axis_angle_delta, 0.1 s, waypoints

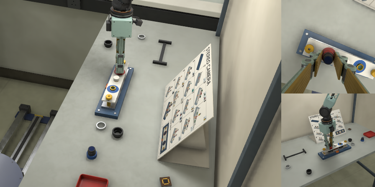R 639 377 898, 3 -11 -99, 26 -96 11, 36. Base. Camera 889 -829 1851, -9 74 -67, 98 19 8

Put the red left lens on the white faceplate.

position: 0.0 -0.2 0.0; rotation: 0.48 0.07 -0.87 0.9; gripper: 2.7
base: 0.0 0.0 0.0
